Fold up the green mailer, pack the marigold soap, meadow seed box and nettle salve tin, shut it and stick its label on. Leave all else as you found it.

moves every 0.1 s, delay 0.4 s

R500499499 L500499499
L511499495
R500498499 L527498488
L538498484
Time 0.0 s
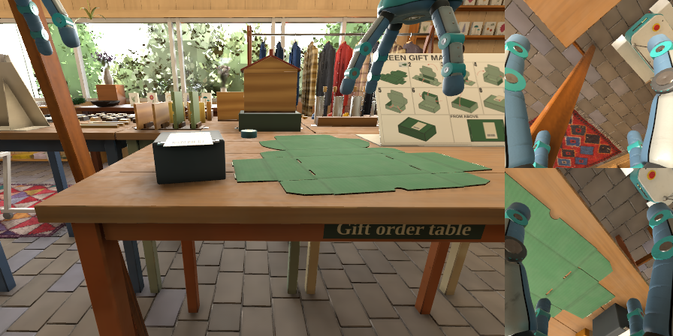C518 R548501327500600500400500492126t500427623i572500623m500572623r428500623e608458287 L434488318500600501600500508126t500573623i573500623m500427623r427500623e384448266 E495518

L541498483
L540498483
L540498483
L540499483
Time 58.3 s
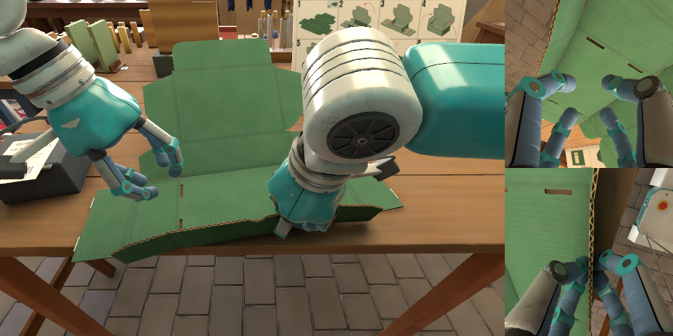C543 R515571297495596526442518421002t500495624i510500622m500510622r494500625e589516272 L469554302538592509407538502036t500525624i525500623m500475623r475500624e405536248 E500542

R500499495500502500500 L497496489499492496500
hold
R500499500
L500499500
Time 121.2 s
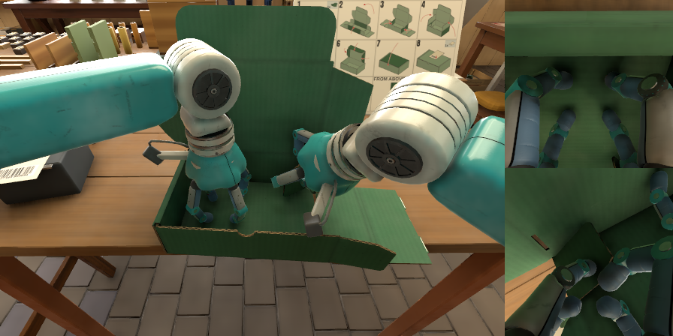C542 R522570317474579556466439571006t500500623i519500591m500520591r481500591e589540240 L489579311504600500435502576045t500529623i529500623m500471623r471500623e425522272 E500542

R519478478505483507500
R522489457503490506500
R523496445502494505500 Lt500499501
R521499444503496505500
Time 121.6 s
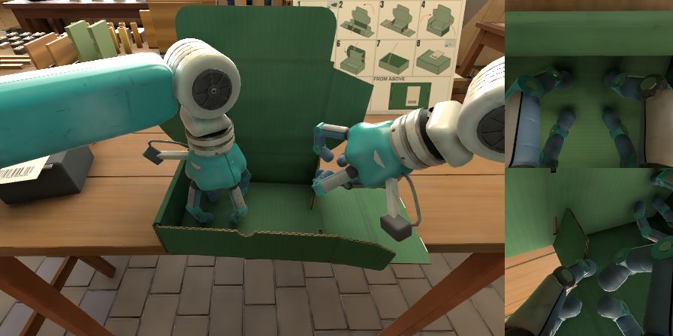C542 R529562312450574545445433549006t500500623i519500591m500520591r481500591e609531241 L489579311504600501435502576044t500529624i529500623m500471623r471500623e425522272 E500542

R515509446503501505500
R509520452502507504500
R502531474501506503500
R496535497
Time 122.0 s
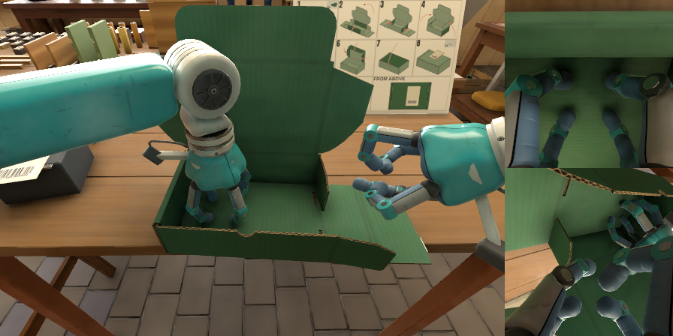C542 R537556297437567539443426535006t500500623i519500591m500520591r481500591e626523229 L489579311504600500435502576044t500529623i529500623m500471623r471500623e425522272 E500542

R496524506
R499509503 Lt500499500
hold
hold
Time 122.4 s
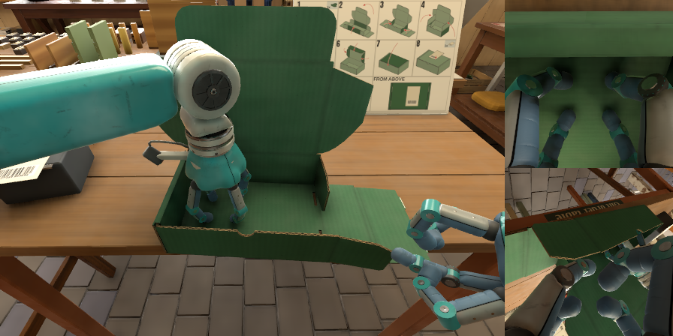C542 R541564278435562544449421535006t500500623i519500591m500520591r481500591e629522206 L489579311504600501435502576044t500529623i529500623m500471623r471500623e425522272 E500542

Lt500498500
hold
R499498502
hold
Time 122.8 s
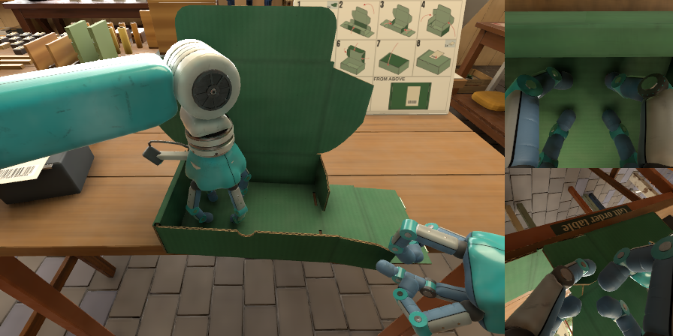C542 R540570279435561544449421534006t500500623i519500591m500520591r481500591e627524206 L489579311504600501435502576044t500529623i529500623m500471623r471500623e425522272 E500542

hold
hold
R501502509500496500500
R503505517500491500500
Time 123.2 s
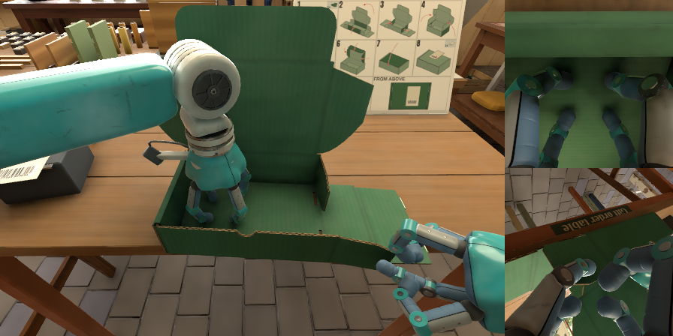C542 R540570279435561544449421535006t500500623i519500591m500520591r481500591e627525206 L489579311504600501435502576044t500529623i529500623m500471623r471500623e425522272 E500542

R504503522500487500500e513479547
R502500522500486500500e511475550
R499499522500485499500e505477550
R495499522500484499500 Lt500497500
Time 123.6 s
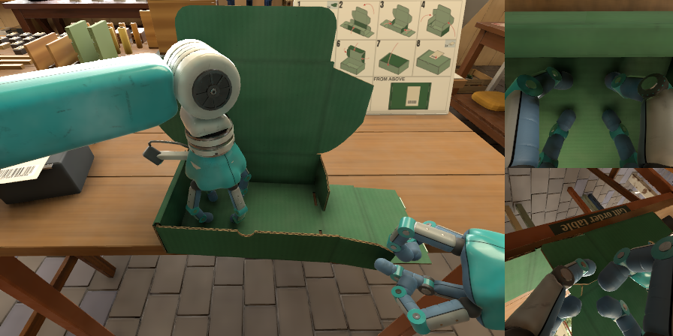C542 R540570280434561543448421533006t500500623i519500591m500520591r481500591e628524209 L489579311504600501435502576044t500529623i529500623m500471623r471500623e425522272 E500542

R491498521499484498500
R488498519499484497500t500501500
R484497516499483495500t500501500
R482497513499482492500
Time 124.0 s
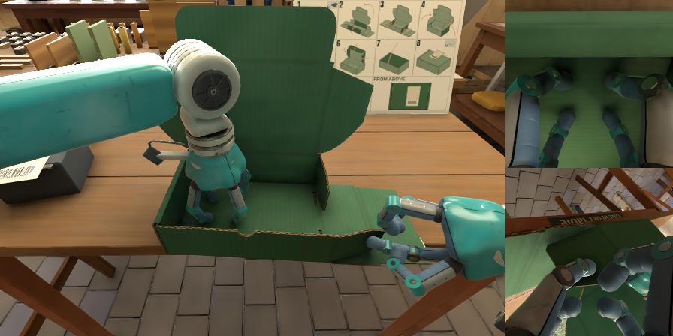C542 R541571289427562529442421522006t500500623i519500591m500520591r481500591e632514230 L489579311504600501435502576044t500529623i529500623m500471623r471500623e425522272 E500542

R483498510500481489500
R484499507501481487500
R486498505502480486500
R487498503503479485500
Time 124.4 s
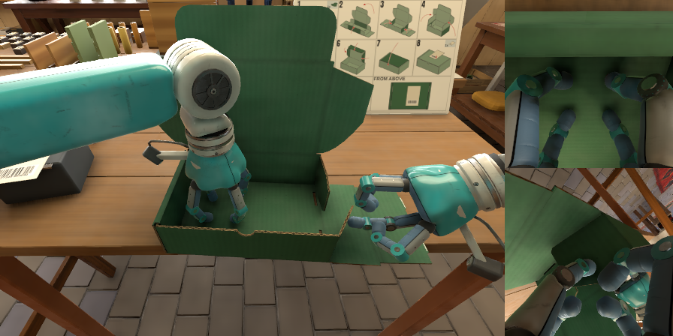C542 R536570297425565510435424508006t500500623i519500591m500520591r481500591e627512245 L489579311504600501435502576044t500529623i529500623m500471623r471500623e425522272 E500542

R487499501504479486500
R487499500504478488500
R488499499505477489500
R488499498505477491500 Li511500504
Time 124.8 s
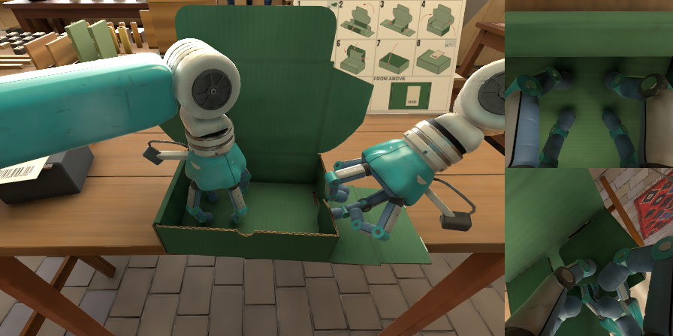C543 R530570299438578490423437486006t500500623i519500591m500520591r481500591e617509261 L489579311504600501435502576044t500529623i529500623m500471623r471500623e425522272 E500542

R489499497504476493500e475491518
R489499495502476496500e475493515
R487500493499475500500e476497511
R487501491497475502500 Lt500496500
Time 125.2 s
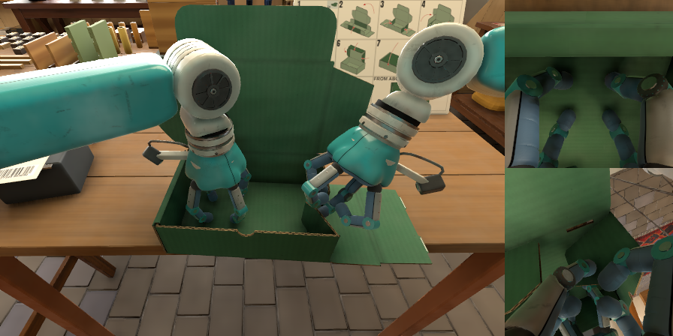C543 R525570299459589478422454457006t500500623i519500591m500520591r481500591e605505273 L489579311504600501435502576044t500529623i529500623m500471623r471500623e425522272 E500542

R488500488496477503500 Lt500496499
R489500486497481502500
R493500491498489501500
R498499498499499500500
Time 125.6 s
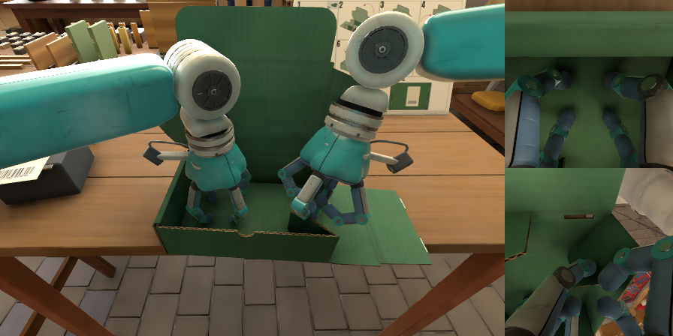C543 R520570297474591469441460430006t500500623i519500591m500520591r481500591e595503279 L489580311504600500435502576044t500529623i529500623m500471623r471500623e425522272 E500542

R506497506502512499500 Lt500501500
R512495511504523497500 Li512500504
R516494513504529496500t500501499
R515493512504530498500 Lt500502501
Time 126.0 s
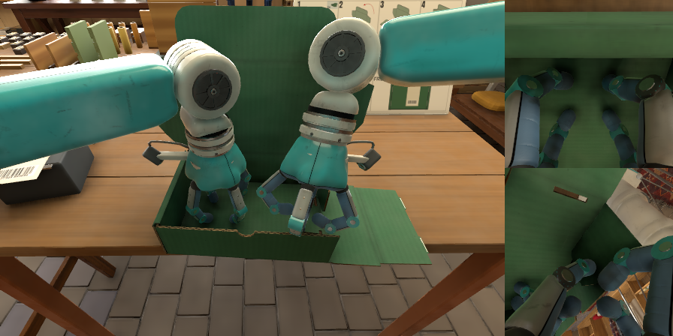C543 R516571292481589459463455419006t500500624i519500591m500520591r481500591e587504281 L489580310504600500435503576041t500526623i528500623m500471623r471500623e426522272 E500542

R515490510501529502500
R514487507497528506500 Lt500503501
R514485504495528508500 Lt500504501
R513483501495528509500e533497480 Li513500504
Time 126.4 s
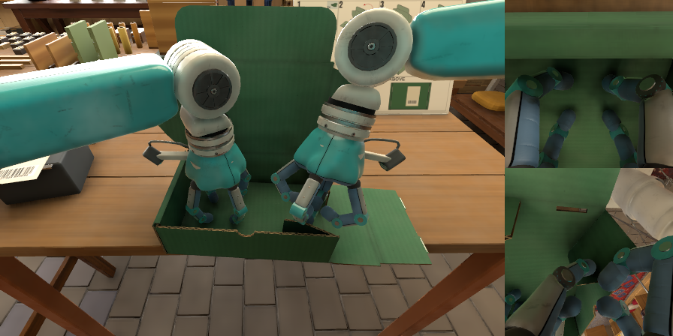C543 R520569296474592469440460431006t500500623i519500591m500520591r481500591e595503279 L489580310504600499435503576041t500526622i528500623m500471623r471500623e426522272 E500542

R512480499496528509500 Lt500504501
R513478496498528508500 Lt500505501
R522481490499526502500t500499501
R531486485499523495500 Lt500505501
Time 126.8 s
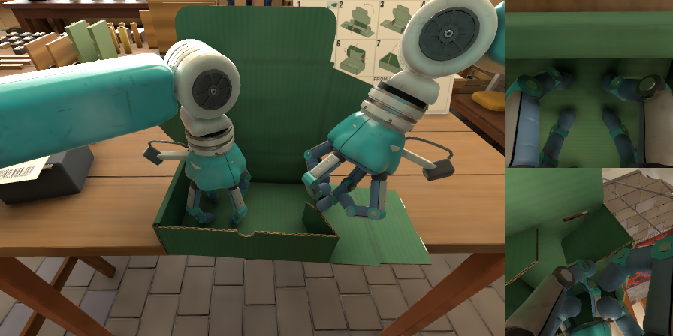C543 R526564299458589482419454463006t500500623i519500591m500520591r481500591e609502272 L489580310504600500435503576041t500526623i528500623m500471623r471500623e426522272 E500542

R538491483498521491500
R540494482499517489500
R534498487503502486500 Lt500504501
R526502493507487485500
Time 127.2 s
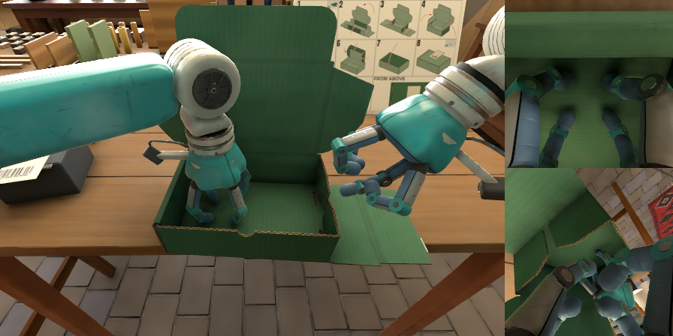C543 R533556297446584500416446499006t500500623i519500591m500520591r481500591e623499262 L489579310504600500435503576043t500528623i529500623m500471623r471500623e426522272 E500542

R520505498508479484500
R518506500509476484500
R516506501509476485500 Lt500504502
R516506501509476484500
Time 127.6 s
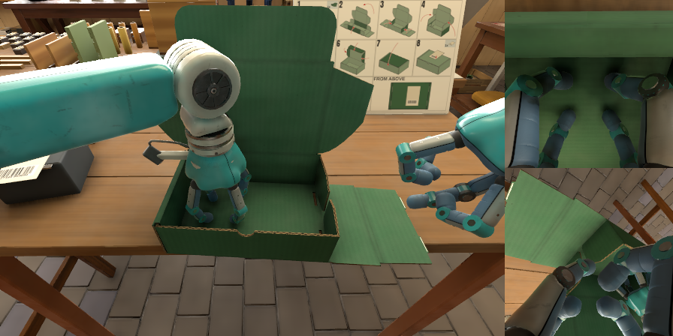C542 R549553290461592510410460515007t500499624i519500591m500520591r481500591e633491253 L489579311504600500435503576044t500529623i529500623m500471623r471500623e425522272 E500542

R515506500509476484500
R515506500509476485500
R516507500509477485500
R515506500508478485500
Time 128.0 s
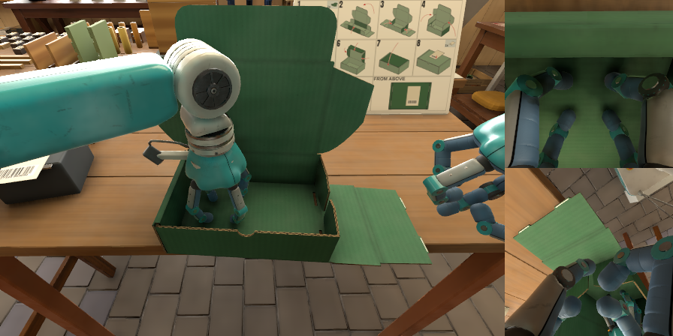C543 R558556289480597513404482480007t500499624i519500591m500520591r481500591e633488255 L489579310504600500435503576044t500529623i529500623m500471623r471500623e426522272 E500542

R509503500505486490500
hold
hold
Lt500503501
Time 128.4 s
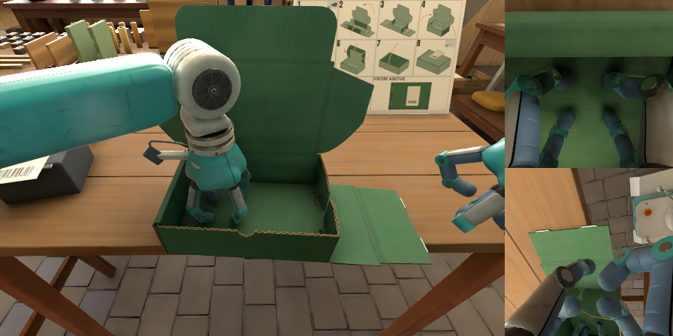C543 R565559289497598522416509447007t500500624i519500591m500520591r481500591e633486256 L489579311504600500435502576044t500529623i529500623m500471623r471500623e425522272 E500542

hold
hold
hold
R500500500
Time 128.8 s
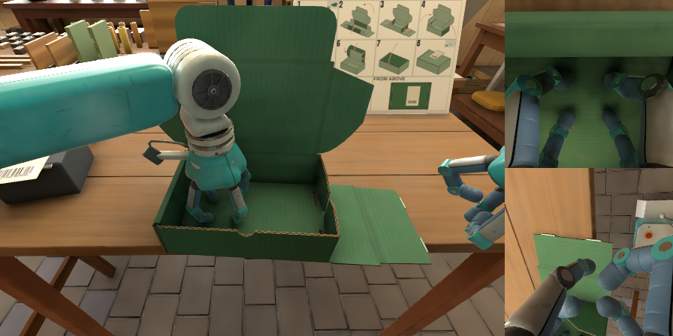C543 R568560289502597526425519437007t500500624i519500591m500520591r481500591e632486257 L489579311504600500435502576044t500529623i529500623m500471623r471500623e425522272 E500542

hold
hold
hold
Rt500497501i501500503m500501503r499500503
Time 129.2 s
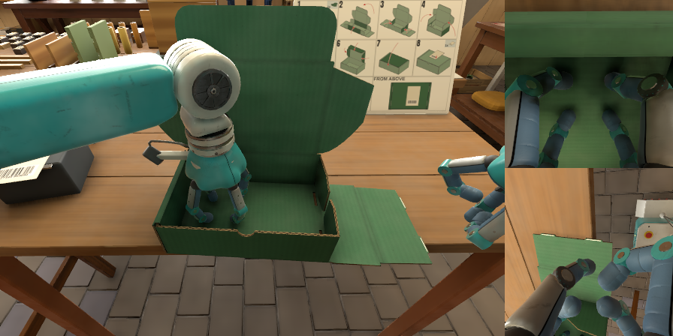C543 R568560289502597526424519437007t500500624i519500591m500520591r481500591e632486257 L489579311504600500435502576044t500529623i529500623m500471623r471500623e425522272 E500542

Rt500479506i508500518m500508518r492500518
Rt500456507i528500531m500528531r472500531
Rt500443501i542500528m500542528r458500528
Rt500452494i544500513m500544513r456500513
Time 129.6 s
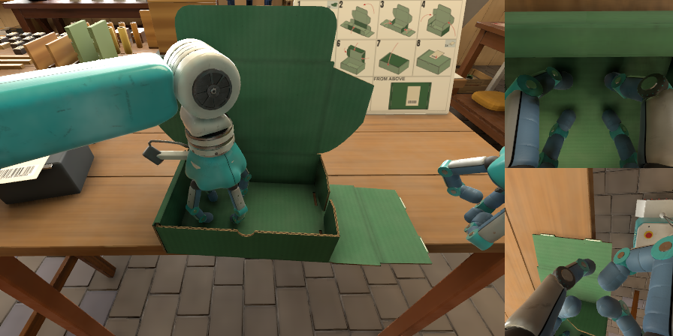C543 R568560289502597526424519437007t500500624i519500591m500520591r481500591e632486257 L489579311504600500435502576044t500529623i529500623m500471623r471500623e425522272 E500542

Rt500469492i528500502m500528502r472500502
Ri513500498r486500498
Rm500504499
Li513500504
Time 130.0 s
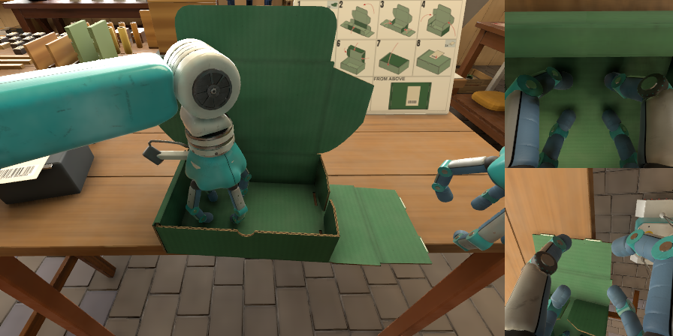C543 R568560289502597526424519437073t500458631i544500622m500544622r456500621e632486257 L489579311504600500435502576044t500529623i529500623m500471623r471500623e425522272 E500542

R496504497505500500500t500509500i492500500m500492500r509500500 L498508497t500502501
R488512492515500499500t500513500i488500500m500488500r512500500 L498503497
R482517489522499499500t500511500i488500500m500489500r511500500 L500499497
R481518488525499499500t500508499i489500499m500490499r511500499 L502497497
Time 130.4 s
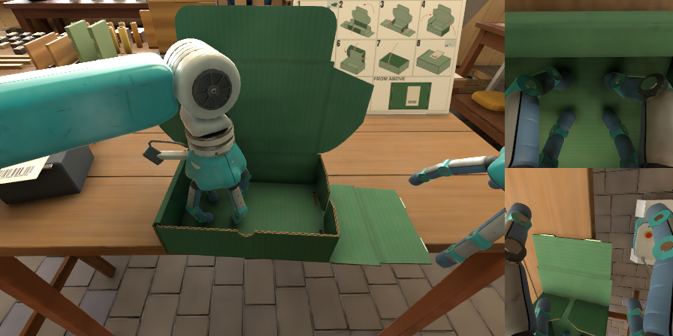C543 R568560289502597526424519437126t500428623i572500623m500572623r428500623e632486257 L489579311504600500435502576044t500529623i529500623m500471623r471500623e425522272 E500542

R486518490521500499500t500506500i489500500m500490500r511500500 L506497497500499498500t500499500
R492519495513500500500t500505500i489500500m500489500r512500500 L510498498t500498499i506500501
R497521500507500500500t500505500i495500500m500495500r505500500 L512499499500500498500i501500500
R499521501505500500500t500507500i496500500m500496500r505500500 L513499499500500498500i497500499
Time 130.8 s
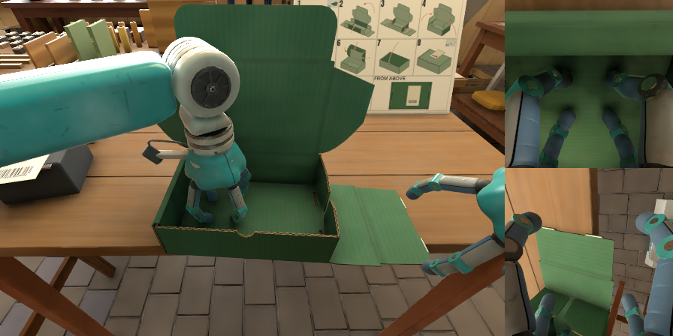C543 R563565287503590543425531441109t500439624i561500623m500561624r439500623e630496254 L489579310504600500435503576045t500530624i530500625m500471623r471500623e425522271 E500542

R500521501505500499500t500503500m500499500r501500500e493512496 L511501499500500498500i494500499
R500521501505500499500t500504500i486500499m500487499r513500499 L508503499500500498500i492500498
R500516501504500500500t500500499i499500500m500497500r501500500 L505507500i491500498
R500507500t500503500i497500500m500496500r504500500 L503512500i489500498
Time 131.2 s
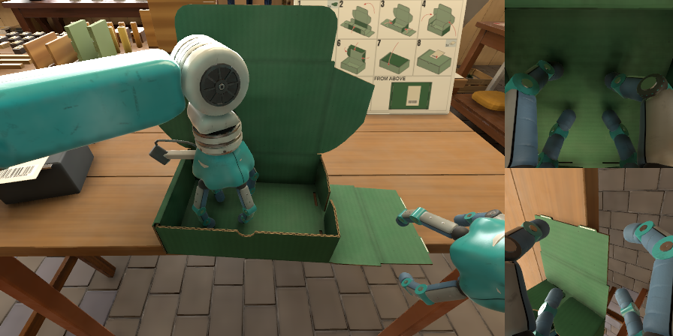C543 R559573285504579561426544449090t500446623i549500623m500550623r451500623e626509250 L493578309506600499435505576044t500529623i541500627m500471623r471500623e428522272 E500542

Ri505500500m500504500r496500500 L502513500i488500498
R500500501r497500500 Li486500499
Ri503500500 Li484500499
Li482500499
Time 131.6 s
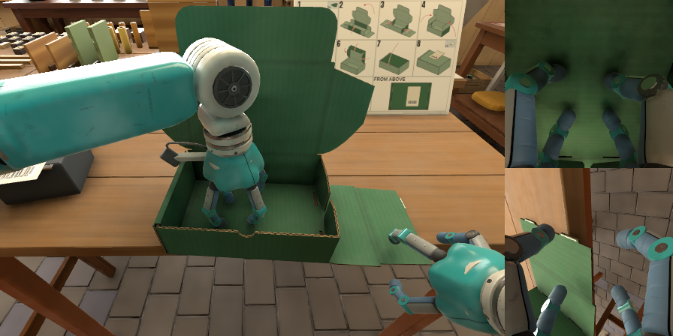C543 R559582286505574567426548452078t500451623i542500623m500543623r458500623e623515248 L497579309508600499435506576043t500528623i538500624m500471623r471500623e431522272 E500542

Li481500499
Lt500501501i479500498
Li477500498
R501499502 Li476500497
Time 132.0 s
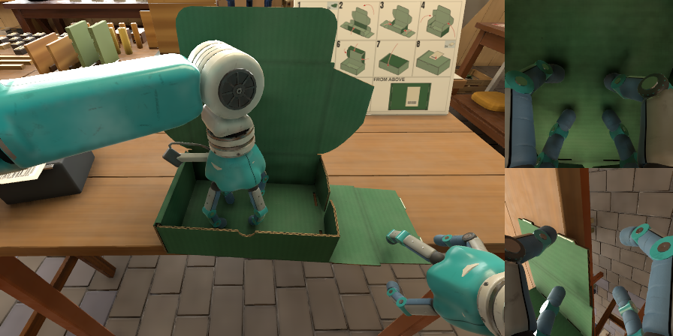C542 R559583286505574567426548453080t500453623i546500623m500546623r454500623e623515248 L497580310506600498435505576043t500528623i538500623m500471623r471500623e432522272 E500542

Li478500497
Li488500497
R501500501 Lt500504503i504500501
Li512500502
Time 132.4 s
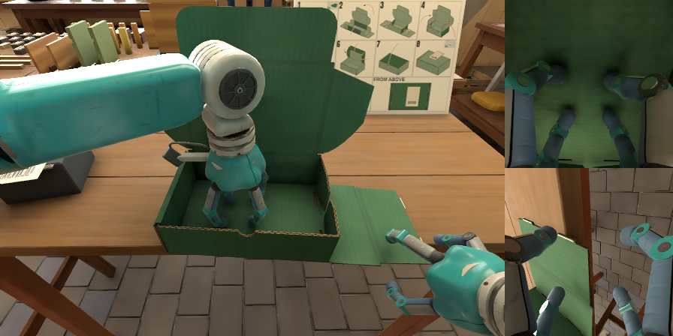C542 R559583286505574567426548453080t500453623i546500623m500547623r454500623e623515248 L497579310506600498435505576043t500528623i534500623m500471623r471500623e432522273 E500542

R501500502 Li513500503
R501500507 Lt500506504i510500502
R501499514 Li509500502
R501499519 Lt500507504i509500502
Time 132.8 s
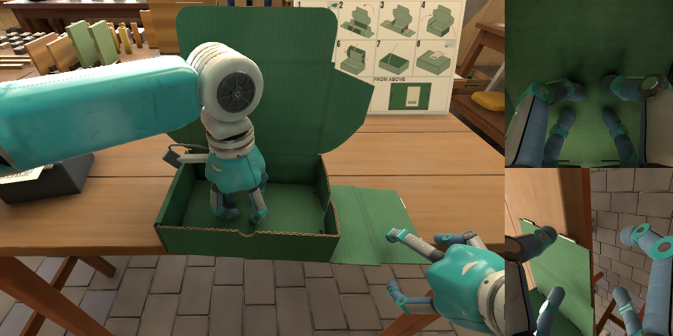C542 R559583286505574567426548453080t500453623i546500623m500547623r454500623e623515248 L497580310507600501434504575041t500526621i515500620m500472623r471500623e431522272 E500542

R501499520 Li509500502
R501497513 Lt500507503
R501493504 Lt500508503i508500502
R500484501 L501511498i508500502
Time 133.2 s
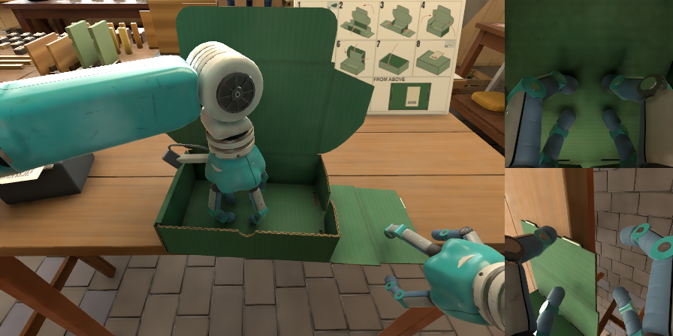C542 R560583289505574567426548453080t500453623i546500623m500547623r454500623e623514249 L497580310507600501434504575041t500526622i524500622m500471623r471500623e431522272 E500542

R500477501500501499500 Li508500502
R497474501499504496500 Lt500509503i509500502
R495474500499507493500
R491474500500508491500m500498500
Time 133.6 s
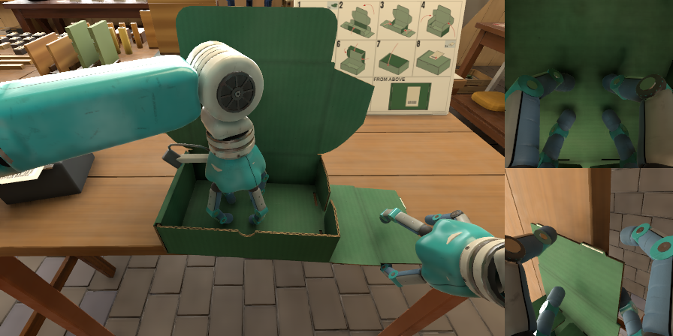C542 R560581294505574567426548453080t500453623i546500623m500547623r454500623e623512251 L497580310507600501434504575042t500527623i527500622m500471623r471500623e431522272 E500542

R490475500499509490500e473509521 Lt500509503
R490476501498509490500e471507522 Li509500503
R491476502497508492500m500497500 Lt500509503
R498477503495501501500m500496500
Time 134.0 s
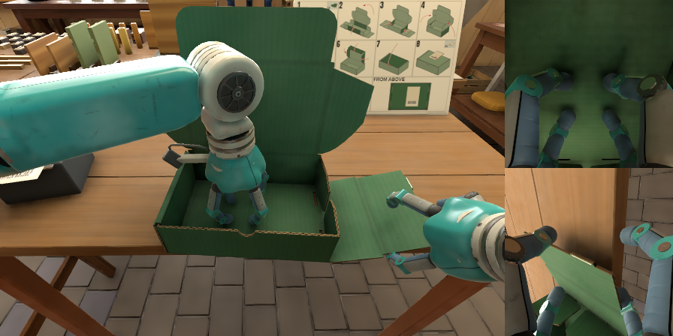C542 R559571294512574566426551456082t500453623i546500623m500548623r454500623e621511255 L497580310507600501434504575042t500527623i528500622m500471623r471500623e431522272 E500542

R506479505493494510500
R508484507491490514500 Lt500510503
R504488507491490515500m500497500
R498492507490491516500 Li509500503
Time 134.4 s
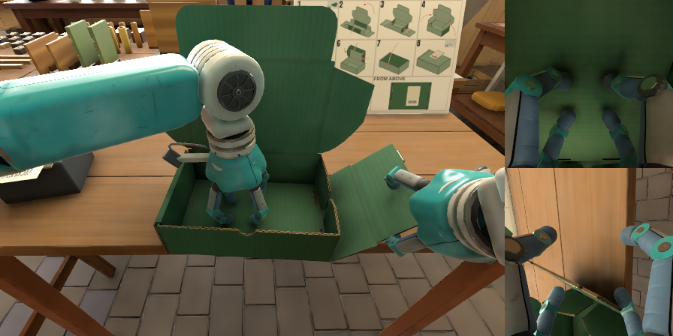C542 R555561293530573561429560463082t500453623i546500623m500549623r454500623e611513263 L497579310507600501434504575043t500528623i528500622m500471623r471500623e431522272 E500542

R494496507489492516500
R491498508488493515500
R488498508487494515500 Lt500510503i509500503
R486500509485495515500
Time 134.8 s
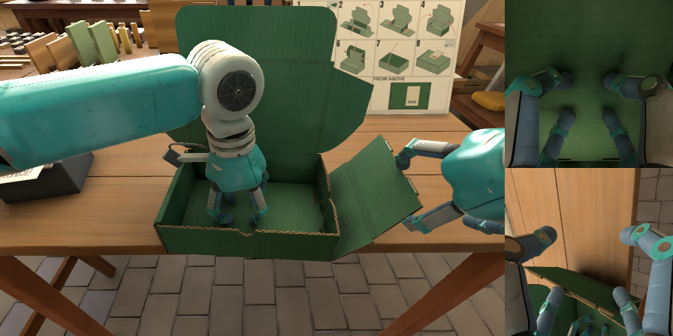C542 R557554295510583555426543448080t500453623i546500623m500546623r453500623e623502260 L497579310507600501434504575043t500528623i528500623m500471623r471500623e431522272 E500542

R484502510484496514500m500501500
R482504512484497513500
R481506513485498513500r503500501
R479507513485499513500m500503500
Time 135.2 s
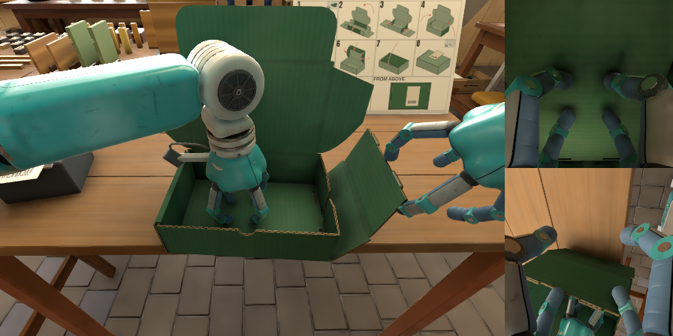C542 R552553297484590540426516435078t500453623i546500623m500545623r452500623e630494257 L497579310507600501435504576043t500528623i529500623m500471623r471500623e431522272 E500542

R478505512486499512500 Li509500504
R477505512490499509500 Lt500509503
R476506511494500505500
R477509508m500502500r499500500
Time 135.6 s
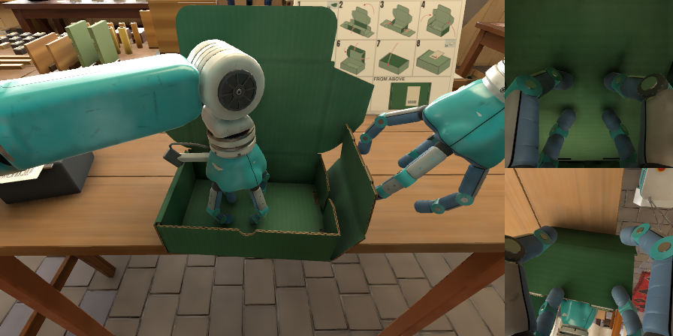C542 R544553301463591518429485431078t500453623i546500623m500545623r453500623e628493260 L497579310507600501435504576043t500528623i529500623m500471623r471500623e431522272 E500542

R479512505499500500500 Lt500509502
R482517503500500499500 Li510500503
R486521502500500498500r497500500
R492524501499500495500m500499500r496500500
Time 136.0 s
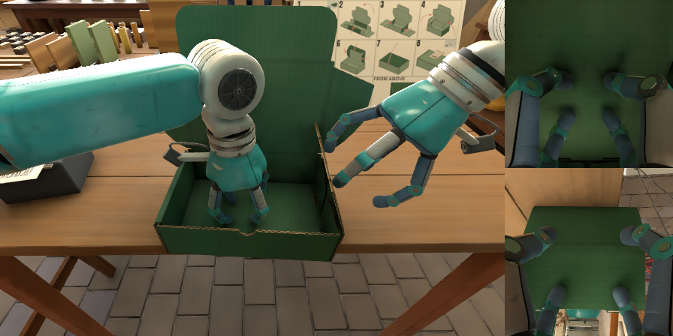C542 R534556305450587505434466434080t500453623i546500623m500546623r455500623e621497265 L497579310507600500435504576043t500528623i529500623m500471623r471500623e431522272 E500542

R496523501499500492500m500499500 Lt500508502
R499515501500500494500r497500500
hold
Rr501500500
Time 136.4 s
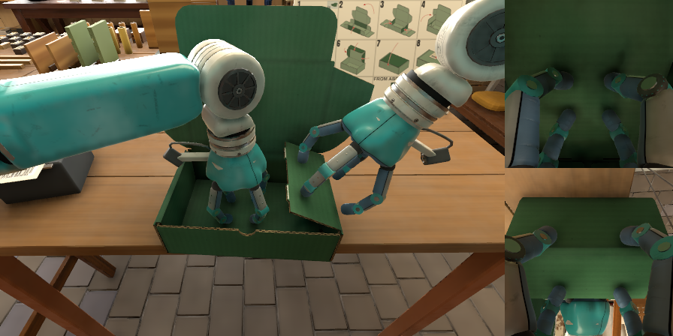C542 R526563307451587504433466434081t500453623i546500623m500548623r455500623e614503269 L497579310507600500435505576043t500528623i529500623m500471623r471500623e431522272 E500542

hold
R500501501500500499500t500504500i496500500m500495500r504500500
R501505501500500496500t500512500i488500500m500488500r512500500
R501509501499499492500t500512500i488500500m500488500r512500500
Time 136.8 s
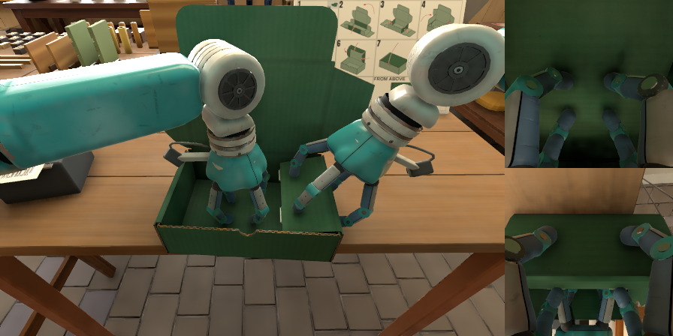C542 R526569307458590503431470434081t500453623i546500623m500548623r452500623e610505270 L497579310507600500435505576043t500528623i529500623m500471623r471500623e431522272 E500542

R501509501499499490500t500499500i496500500m500488500r512500500 Lt500507502
R500508501499500491500t500504499i494500499m500493499r507500499
R500507501500500491500t500505499i494500499m500494499r506500499
R500506500500500491500t500506499i494500499r504500499
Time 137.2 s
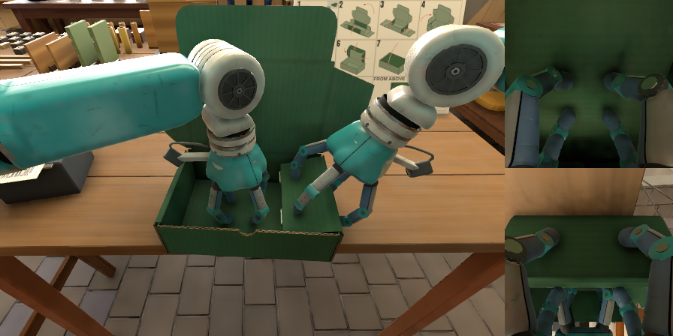C542 R526570307460591503430472434074t500457624i543500623m500545623r455500623e609505271 L497579310507600500435505576043t500528623i529500623m500471623r471500623e431522272 E500542

R500505500499500491500
R500505501499500491500 Li511500504
R501505501499500490500t500507499i492500499m500491499r509500499
R501504501499500490500t500508498i491500498m500491498r509500498
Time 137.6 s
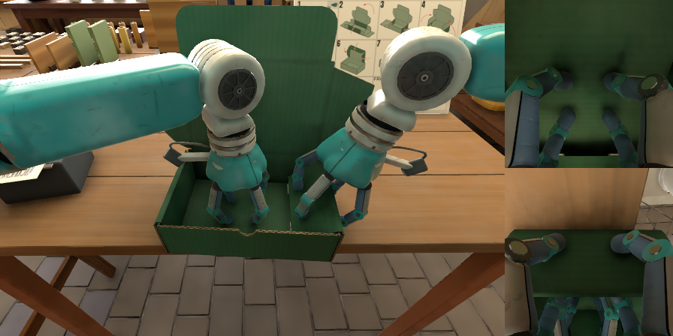C542 R526573307472596502427481434060t500463623i535500623m500537623r464500623e604504274 L497579310507600500435505576043t500528623i529500623m500471623r471500623e431522272 E500542

R501504501500500491500t500508499i490500498m500489498r510500498
R501503500500500491500t500508498i489500497m500489497r511500497
R501503500499500491500t500508498i489500497m500489497r510500497 Lt500506502
R501502501499500492500t500509498i488500497m500489498r510500498
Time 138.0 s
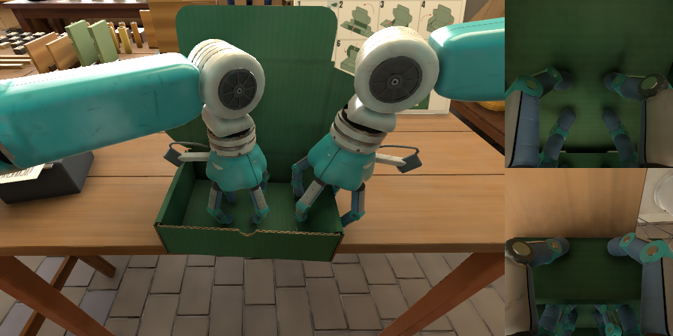C542 R527575307486599501425490434053t500468622i531500622m500534622r466500622e598503278 L497579310507600500435505576043t500528623i529500623m500471623r471500623e431522272 E500542

R502501501500500498500i487500496m500489497r510500498
R503501501500500504500t500509497i486500495m500488496r512500497
R504501501500500507500t500510496i485500494m500486495r513500496 Li511500503
R505500501500500508500t500510495i484500493m500485494r514500494 Lt500506501
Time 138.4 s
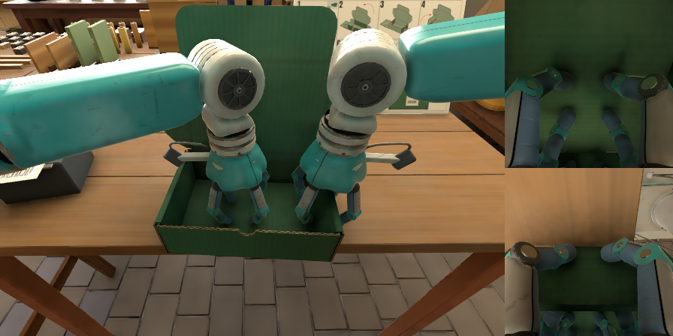C542 R527577307499600500425499434037t500475621i524500621m500526621r475500620e592503280 L497579310507600500435505576043t500528623i529500623m500471623r471500623e431522272 E500542

R505499501500500509500t500511495i484500492m500484493r516500493
R506498501500500509500i484500492m500482492r517500492
R505497501501500508500i484500493m500481492r518500492 Lt500506502i511500504
R505496501501500507500t500508497i485500493m500481491r518500491
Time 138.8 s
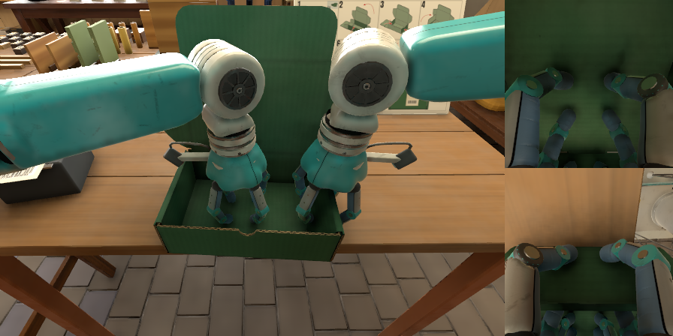C542 R528576307496600500425497434035t500477622i523500621m500525621r475500621e594503280 L497579310507600500435505576043t500528623i529500623m500471623r471500623e431522272 E500542

R505496501t500507497i485500492m500482491r517500491
R504497501i485500491m500483490r517500491
R503498502500501496500t500505497i485500491m500483490
R502500502500501491500t500505497i485500491m500483490r516500491 Li512500504
